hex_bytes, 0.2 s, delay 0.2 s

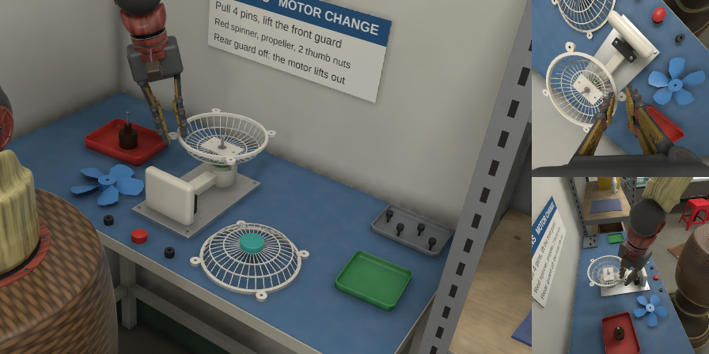R -125 630 1126, 22 97 5, -95 23 -20, 21. Base. Camera 1565, 5 54 84, 100 -9 0

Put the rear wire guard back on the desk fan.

7F57F380A800800800FFF800800800
